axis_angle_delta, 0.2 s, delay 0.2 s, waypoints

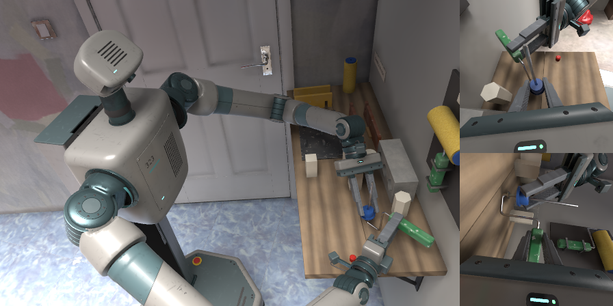R 741 105 100, 41 91 0, 0 0 100, 29. L 667 160 65, 30 -61 -74, -89 -45 1, 35. Base. Camera 616 -579 997, -33 66 -67, 94 30 -16

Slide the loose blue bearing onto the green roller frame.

right position: 0.0 0.1 0.0; rotation: -0.02 -0.79 0.62 0.1; gripper: 1.9
left position: -0.1 0.0 -2.2; rotation: -0.06 -0.20 0.98 0.9; gripper: 3.1
base: 0.0 0.0 0.0
